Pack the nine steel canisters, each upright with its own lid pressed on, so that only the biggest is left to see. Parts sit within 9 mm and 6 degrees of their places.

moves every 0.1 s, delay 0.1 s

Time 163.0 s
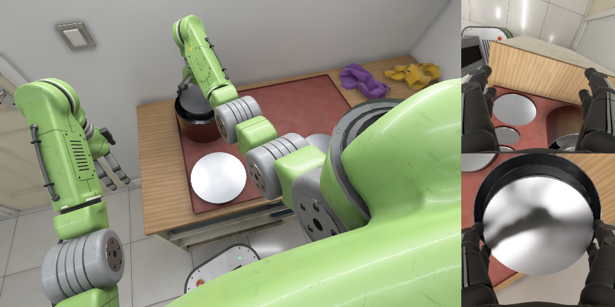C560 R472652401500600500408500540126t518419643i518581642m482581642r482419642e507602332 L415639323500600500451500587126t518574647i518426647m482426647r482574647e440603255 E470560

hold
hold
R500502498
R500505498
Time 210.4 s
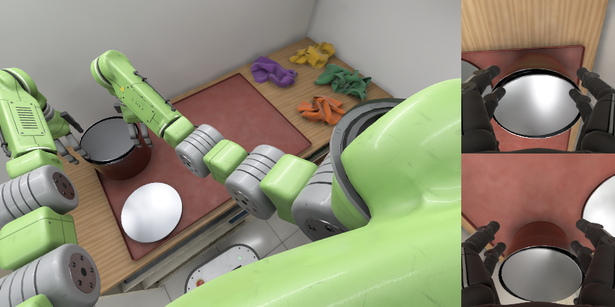C560 R430653363500600500510500400108t518438647i518562646m482560647r482439647e487606314 L376652348500600500451500587108t518562647i518438647m482440647r482560647e415594281 E470560

R543499509 L536500518
R540499509 L533500517
R532499507 L526500513
R522499504 L518500508
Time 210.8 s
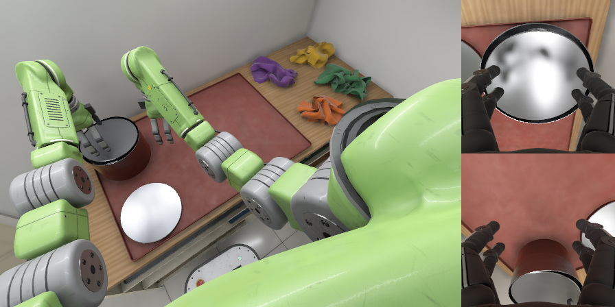C560 R447653367499600500510500400108t518438647i518562646m482562646r482438647e496613313 L389653356500600500451500587108t518562647i518438647m482438647r482562647e421594285 E470560

R512499502 L510500503
hold
hold
hold
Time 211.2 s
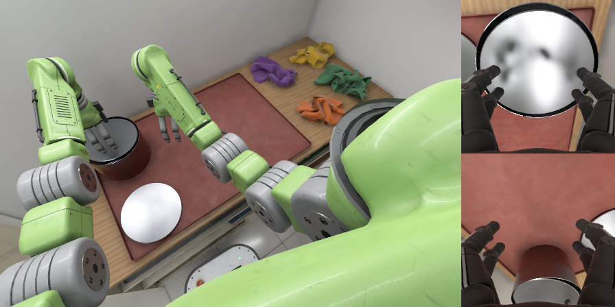C560 R451653369500600500510500400108t518438647i518562646m482562646r482438647e500614313 L393653358500600500451500587108t518562647i518438647m482438647r482562647e424594287 E470560

hold
R502499498
R503499499 L503498498
hold
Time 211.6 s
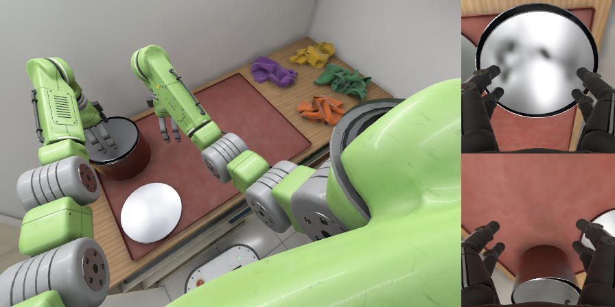C560 R451653368500600500510500400108t518438647i518562646m482562646r482438647e500614313 L393653358500600500451500587108t518562647i518438647m482438647r482562647e424594287 E470560

hold
hold
L501501501
L501504503
L501505502
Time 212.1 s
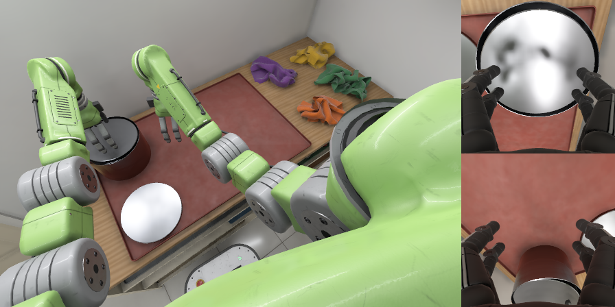C560 R452653369500600500510500400108t518438647i518562646m482562646r482438647e500614313 L393653359500600500451500587108t518562647i518438647m482438647r482562647e424594288 E470560

L501505500
L501506498
L501504498
L501502496
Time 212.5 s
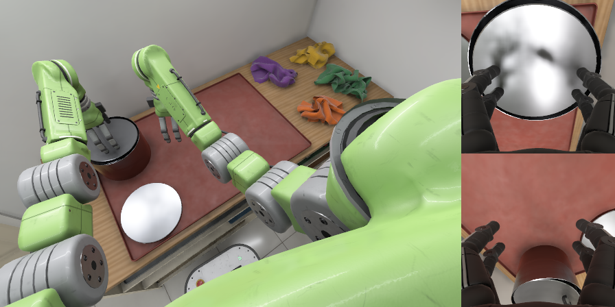C560 R452653369500600500510500400108t518438647i518562646m482562646r482438647e500614313 L393656359500600500451500587109t518562647i518437647m482438647r482562647e424594288 E470560

L501502494
L500501494
L499502493
L499504494
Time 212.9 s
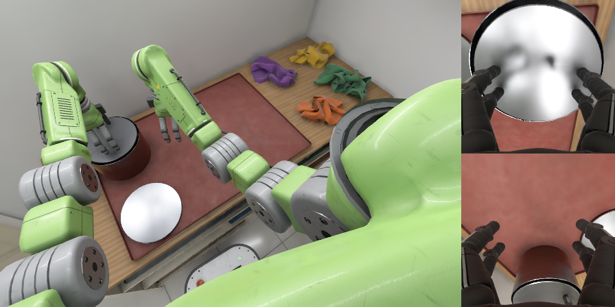C560 R451653369500600500510500400108t518438647i518562646m482562646r482438647e500614313 L393656358500600500451500587108t518562647i518439647m482438647r482562647e424595287 E470560

L500505494i500498500
hold
hold
L500502496i500497500
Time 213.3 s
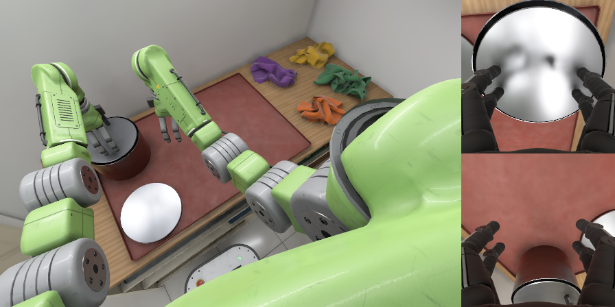C560 R451653369500600500510500400108t518438647i518562646m482562646r482438647e500614313 L393656357500600499451501587107t518562647i518440647m482438647r482562647e423595287 E470560

L500498497
L500494500
L501491503i500500499
Li500501500
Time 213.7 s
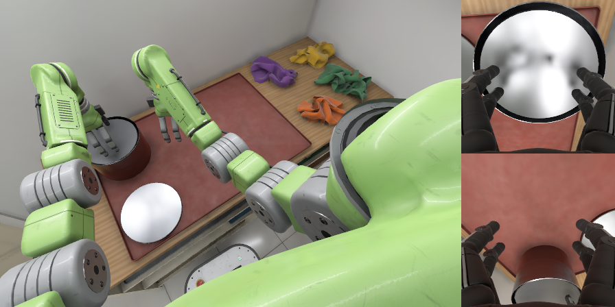C560 R452653369500600500510500400108t518438647i518562646m482562646r482438647e500614313 L393656357500600500451500587110t518562647i518437647m482438647r482562647e424596286 E470560

hold
hold
hold
hold
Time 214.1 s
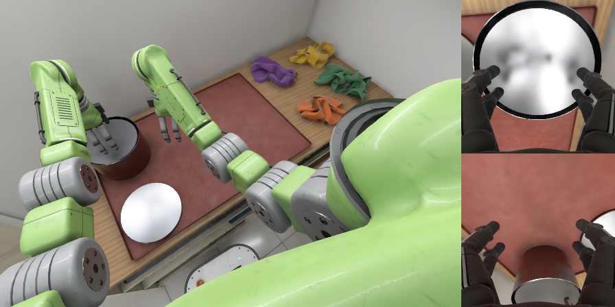C560 R452653369500600500510500400108t518438647i518562646m482562646r482438647e500614313 L393655358500600500451500587109t518563647i518438647m482438647r482562647e424595287 E470560

L501502498
L502504498
L502506498
L502507498
L502508497
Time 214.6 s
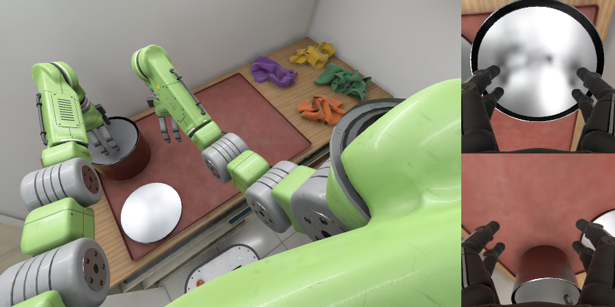C560 R452653369500600500510500400108t518438647i518562646m482562646r482438647e500614313 L393656358500600500451500587109t518562647i518438647m482438647r482562647e424596287 E470560

L501509497
L501509497
L502512496
L502516496
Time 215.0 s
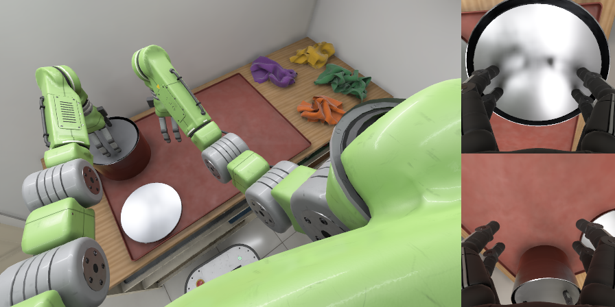C560 R451653369500600500510500400108t518438647i518562646m482562646r482438647e499614314 L393659358500600500451500587109t518563647i518437646m482437646r482562646e423596287 E470560

L502518495
L502518495
hold
hold
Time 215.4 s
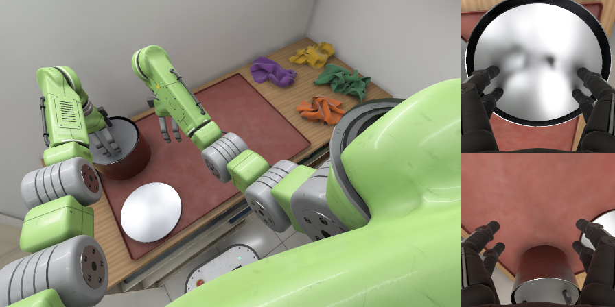C560 R451653369500600500510500400108t518438647i518562646m482562646r482438647e499614314 L392659359500600500451500587109t518563646i518437646m482437646r482563646e423596288 E470560

L502514496i500501501m500501501
L501508497r500499501
L501498498
L500488499t500499500
L500483499
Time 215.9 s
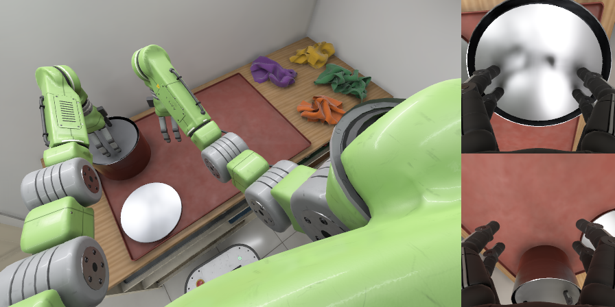C560 R451653369500600500510500400108t518438647i518562646m482562646r482438647e500614313 L393658358501600499451501587109t518563646i518438647m482438647r482563647e424596287 E470560

L501483498
L502491497m500499500
hold
hold
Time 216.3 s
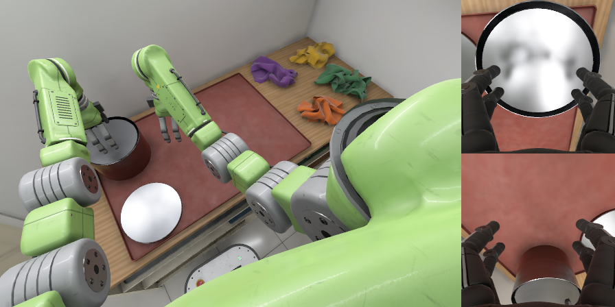C560 R451653369500600500510500400108t518438647i518562646m482562646r482438647e500614313 L393653358500600500451500587108t518562646i518438647m482438647r482562647e424595287 E470560

hold
hold
L501499498
R502500496t500495500i500505500m500505500r500495500 L502495497t500506500i500494500m500495500r500506500
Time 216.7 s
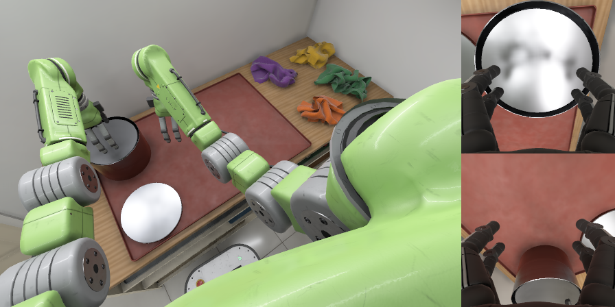C560 R452653369500600500510500400108t518438647i518562646m482562646r482438647e500614313 L393653358500600500451500587108t518562646i518438647m482437647r482562647e424594286 E470560

R502502492t500494500i500506500m500506500r500494500 L502489496m500494500
R503504487500498500500i500505500r500495500 L503484489
R504507481500497500500 L505481475500498500500
R505510475500497500500 L508487461500497500500
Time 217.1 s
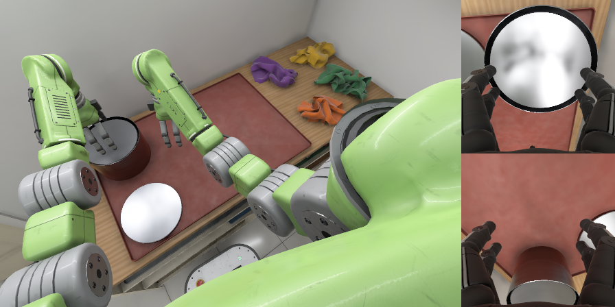C560 R452655364500600500512500401120t518432647i518568646m482568646r482432647e502617309 L394648353500600500450500587120t518568646i518432647m482431647r482568647e425596282 E470560

R505512470500497500500 L510499450500496500500
R505514466500496500500 L511508444499496500500
R505516464500495500500 L512511442498496500500
R506517464500495500500 L512511443498496499500
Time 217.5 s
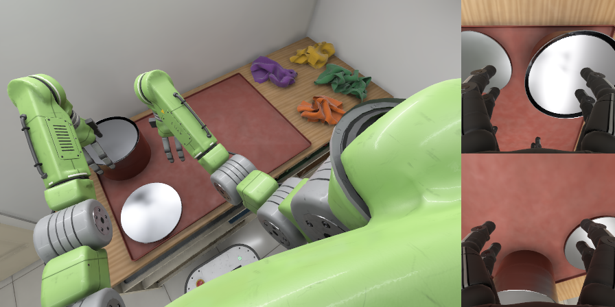C560 R454661351500600500518500402120t518432647i518568646m482568646r482432647e507624300 L398649332499600501446499584120t518568646i518432647m482431647r482568647e431608264 E470560

R506518464500496500500 L512511444499496499500
R506518463500496500500 L512511445499496500500e519509453
R506518463499495500500 L512512444499496500500
R506517463499495500500 L511514444499495499500
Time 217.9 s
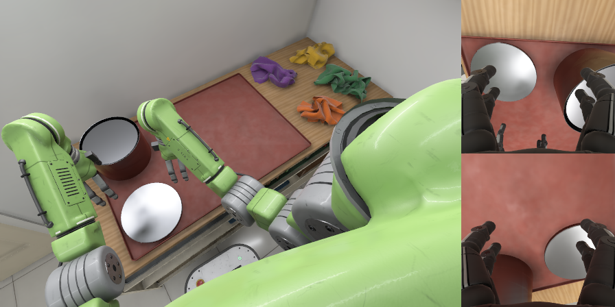C560 R456670336500600501524501403120t518432647i518568646m482568646r482432647e513632289 L403654309499600501441498581120t518568646i518432647m482431647r482568647e440615243 E470560

R506517463500495500500 L511520446498494499500
R506516465500495500500 L510528452498495500500
R506517467499496500500 L509538459
R505516472499497500500 L506545470
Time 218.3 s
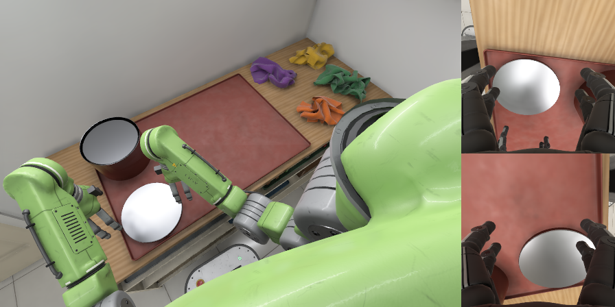C560 R458677321500600501531501405120t518432647i518568646m482568646r482432647e520637281 L407666289500600501436499577120t518568646i518432647m482431647r482568647e448622227 E470560

R504515477500497500500 L504546482
R503513484500497500500 L502539491
R501510491 L502527496
R501507496 L501514499
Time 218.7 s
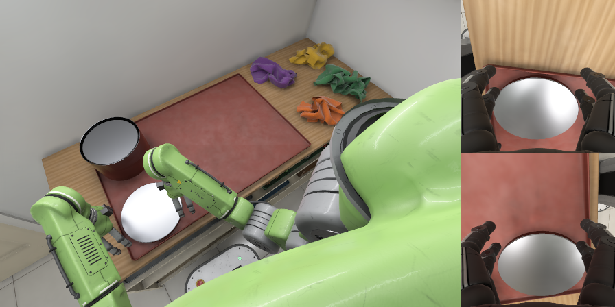C560 R459682314500600501534501406120t518432647i518568646m482568646r482432647e524639278 L408681284500600500436500577120t518568646i518432647m482431647r482568647e452628222 E470560

L501505500
L501500499
hold
hold
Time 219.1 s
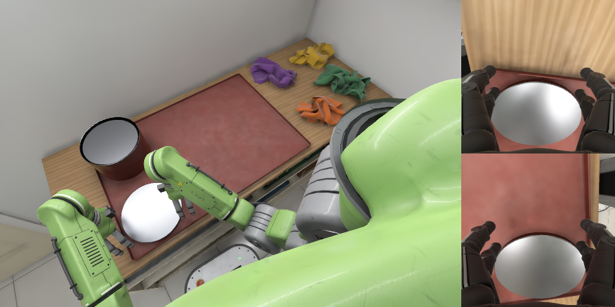C560 R459684313500600500534500406120t518432647i518568646m482568646r482432647e525640277 L408684284500600500436500577120t518568646i518432647m482431647r482568647e452630221 E470560

hold
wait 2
R500500500 L500500500
L500500501
hold
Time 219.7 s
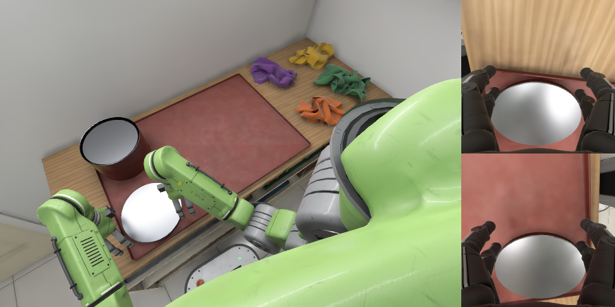C560 R459684314500600500534500406120t518432647i518568646m482568646r482432647e525640277 L407684284500600500436500577120t518568646i518432647m482431647r482568647e452630221 E470560

hold
hold
R501504499 L501503499
R501508499 L501507499
R500512500 L501511499
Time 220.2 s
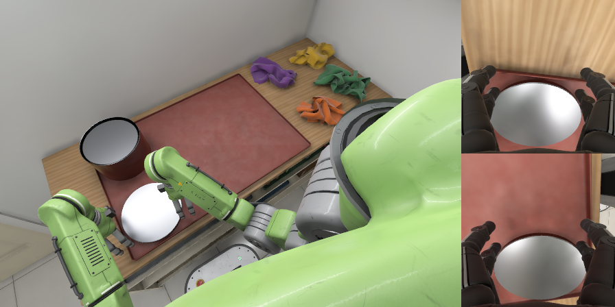C560 R459685314500600500534500406120t518432647i518568646m482568646r482432647e525640277 L408685284500600500436500577120t518568646i518432647m482431647r482568647e452630221 E470560

R500514500 L501513499
R500512499 L501512500
R500509498 L502509501501500500500
R498505497500500500500 L504505501
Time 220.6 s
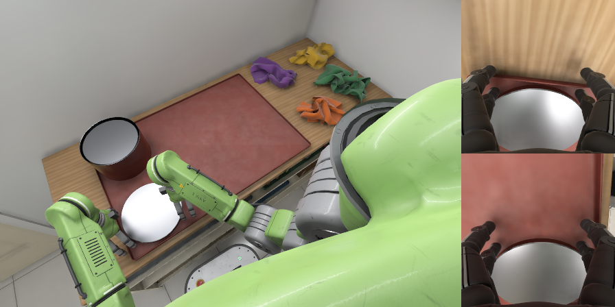C560 R459691313500600500534500406120t518432647i518568646m482568646r482432647e525641277 L408691284500600500436500577120t518568646i518432647m482431647r482568647e452632221 E470560

R496502497 L506502502
R494500496500501500500 L507500503500499500500
R494499495500502500500 L508500504500498500500
R495499496500503500500 L509500504500497499500i500499500
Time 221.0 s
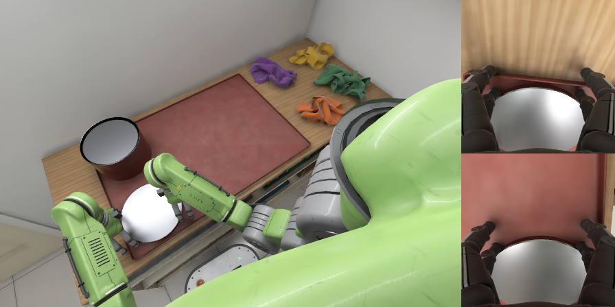C560 R457691312501600500533500406120t518432647i518568646m482568646r482432647e524641277 L409691285499600500436500577120t518568646i518432647m482431647r482568647e452632221 E470560

R497499498 L510499504
R499499500 L510499504501496499500r500499500
Li500499499
Lm500501499r500496501
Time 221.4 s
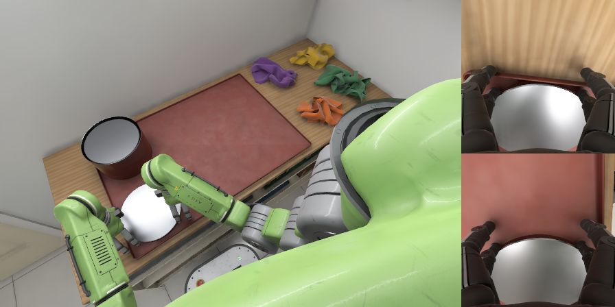C560 R456691312501600500531500405120t518432647i518568646m482569646r482431646e524641278 L410691286499600499436500577120t518568646i518433647m482431647r482572645e453632222 E470560

Rm500499501 Lr500494501
Lr500493502
Li500498500r500492502
R501498500 L509498504
R501494500500500501500 L509494504m500501501r500491503
R500488500m500498500 L509488504r500491503
R500478501r500501500 L509477504r500490503
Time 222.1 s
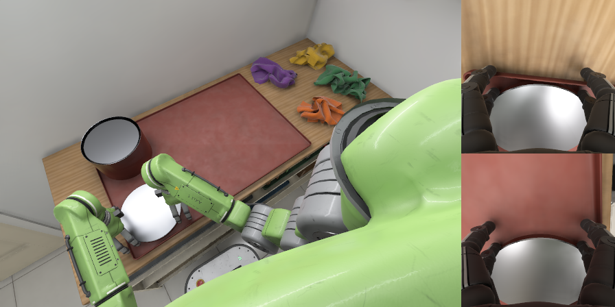C560 R456689312501600500531500405120t518432647i518568646m482569647r482431646e524640278 L411690286499600500435499576119t518568646i518433647m482431646r482571645e454632221 E470560

R500468500m500497500 L508466504m500502501
R499458499m500497501 L506459502r500489503
R497453499r500503501 L503454502i500500499m500503501r500488503
R493451503r500504501 L500452505i500501500
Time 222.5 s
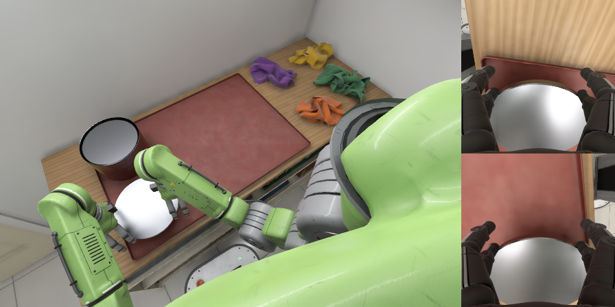C560 R455674312500600500531500405120t518432647i518568646m482568647r482429646e520636278 L410674286499600500433499574121t518568646i518431646m482430646r482571646e451627222 E470560

R489452508r500505502 L496453511m500504501r500488503
R485456516499501500500r500506502 L490458520499501499500r500487503
R481462523499503500500r500506502 L485463529500502499500r500487504
R478471528500504501500r500507502e484481511 L481472537500504499500m500505501r500486504e477472536
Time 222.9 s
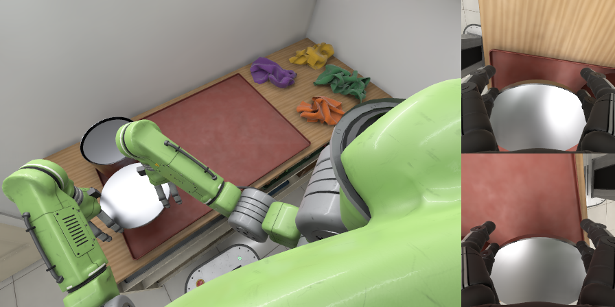C560 R451657319501600500529499404120t518432647i518568646m482568647r482429646e513621284 L405656294499600500434499575120t518568646i518432647m482430646r482571646e445617233 E470560

R475480531500504501500 L477481541500505499500
R473487534500504500500r500507502 L476487543501505499500r500485504
R472491535500504501500r500508502 L475491544501504499500m500506502
R472492534501504502500 L475493543501504500500m500506502
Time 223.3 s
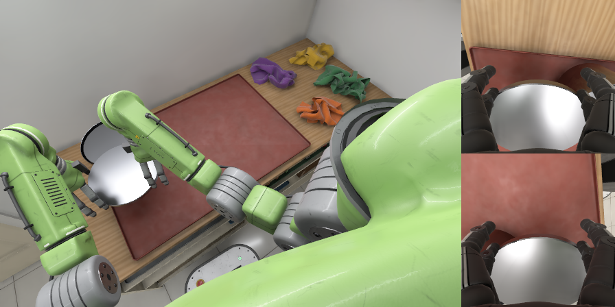C560 R441652333502600499524499403120t518432647i518568646m482569646r482430646e501616294 L394652311500600499439501579120t518568646i518432647m482430646r482570646e434610249 E470560

R472492534501504502500r500508502 L476493543501504500500m500507502r500485503
R473492534501504501500 L476493543501504500500r500484503
R473491535501504501500r500508502 L476493544502504499500m500508502
R472492535501504502500m500496501 L476493544502504499500
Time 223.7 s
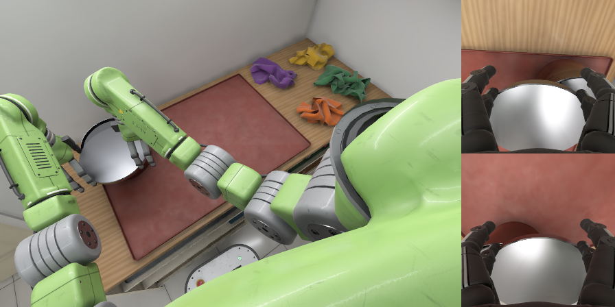C560 R430650349502600499519499402120t518432647i518568646m482569646r482431646e489609305 L381650329500600499443501582120t518568646i518432647m482430646r482569646e423603266 E470560

R473494534501504502500r500508502 L477494542501504500500m500509502
R477500528501503502500m500495501 L482501536501503500500m500509503
R483506521501503502500r500508502 L488507527502503500500m500510503r500484504
R490509510 L496510515
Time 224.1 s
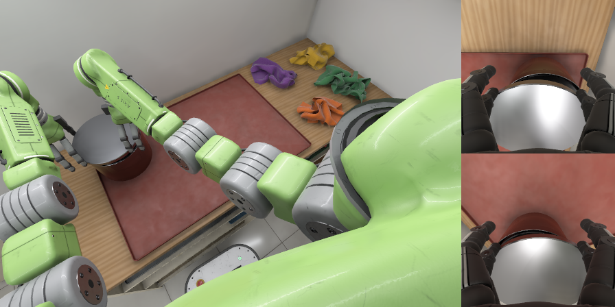C560 R421651360502600499515498401120t518432647i518568646m482569646r482431646e482600313 L373651342500600499446501584120t518568646i518432647m482430646r482569646e416595276 E470560

R495507502r500509502 L502508506r500483504
R499503498m500494501 L505505500m500510503
Rm500494502
Rr500509503 Lm500511502
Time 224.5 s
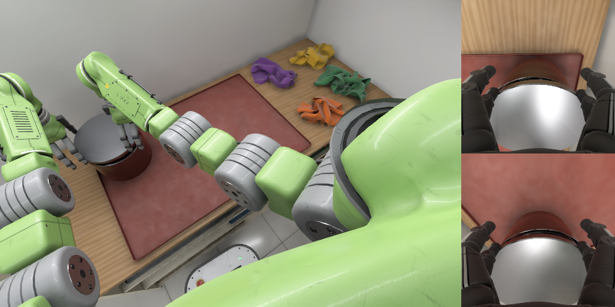C560 R420654363501600499514499401120t518432647i518568646m482569646r482431646e480597315 L370654345500600500447500585120t518568646i518432647m482430646r482570646e414594280 E470560

Lr500482503
Rm500493502 Lm500511502
L506499501m500511503r500481504
Lm500512503
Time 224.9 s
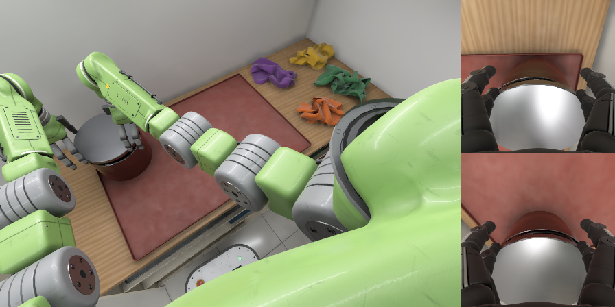C560 R420655363501600500514499401120t518432647i518568646m482569646r482431647e480598315 L371654345500600500447500585120t518568646i518432647m482430646r482569646e414594280 E470560

Rm500493502
Rr500510502 Lr500481504
R500499495503500501500m500492502 L507501497502500500500m500513503
R503503490506500502500 L510506493505500501500r500480504
R504505489506500502500 L511508492506500500500
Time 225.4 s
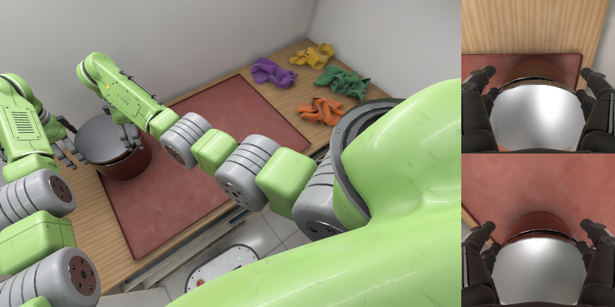C560 R420655362501600502514502401120t518432647i518568646m482569646r482431647e482602312 L371655344499600502447498585120t518568646i518432647m482430646r482569646e415598277 E470560

R502504492503500502500 L509506495m500514503
R499502497 L506503500
R498501501 L505503503m500514504
R497500502m500492502r500511502 L504502505r500479504
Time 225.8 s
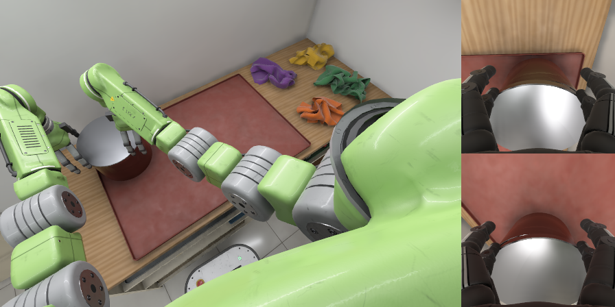C560 R421658361499600506514506401120t518432647i518568646m482569646r482431646e483605312 L372657343498600507447493584120t518568646i518432647m482431646r482569646e416601275 E470560

R498500501 L504502504m500514504
R499500499 L505501502
R499500498499500500500 L506501501498501499500m500515503
R499499499497500500500 L506500501497501499500
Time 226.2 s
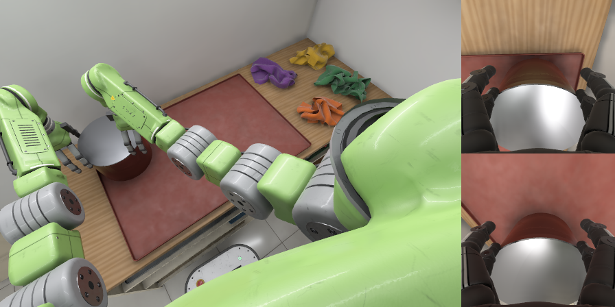C560 R420659362499600506514506401120t518432647i518568646m482569646r482431646e482604311 L371659344499600506447494585120t518568646i518432647m482431647r482569646e416600276 E470560

R498499500497500500500m500492503r500511503 L506500502497500498500m500515503
R499500499497500500500 L505501502498500498500m500515503r500479504
R499500499498500500500m500491503 L505502502498500498500
R498499498499500500500r500512503 L506501501
